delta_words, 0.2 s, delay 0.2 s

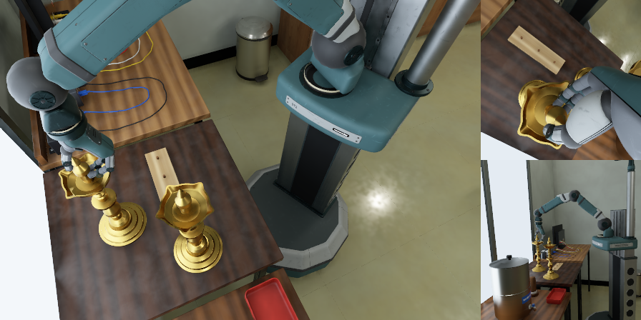R -325 556 352, -58 80 -17, 77 60 22, 26, tips 16 27 123, 21 69 125, 4 68 124. Base. Camera 855, 1 83 56, 100 -1 0

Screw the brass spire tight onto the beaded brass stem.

R right 1 near 2 cw 41 close 15t500506499i500495499m500498500 B500500500
